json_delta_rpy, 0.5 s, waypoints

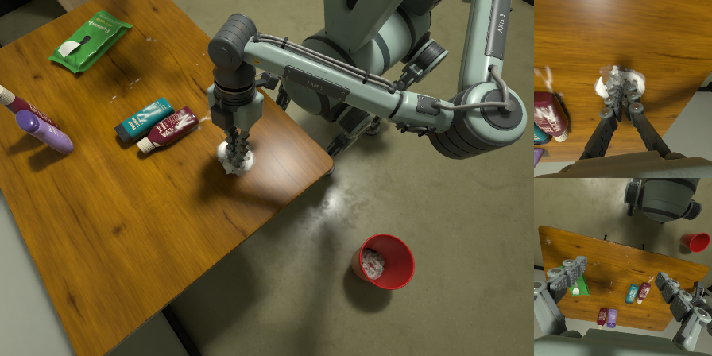R 410 -189 1033, 0 0 -100, 0 100 0, 116. L 596 136 761, 20 6 -98, -26 97 0, 4. Camera 694 383 1267, -20 -29 -94, -76 65 -5

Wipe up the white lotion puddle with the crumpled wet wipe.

{"right": {"position": {"x": 0.1, "y": 0.2, "z": 0.0}}, "left": {"position": {"x": -2.3, "y": 2.6, "z": -1.2}, "rotation": {"roll": -0.1, "pitch": 0.4, "yaw": 0.0}, "grip": 0.05}}
